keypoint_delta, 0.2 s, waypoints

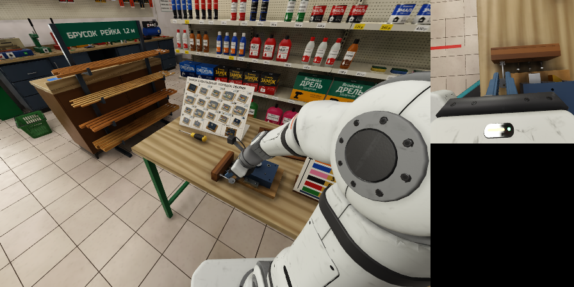R 57 501 416, -41 88 25, 51 0 86, 14. Base. Camera 563, 0 64 77, 100 0 0

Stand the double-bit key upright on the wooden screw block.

R513519494476484513476484513
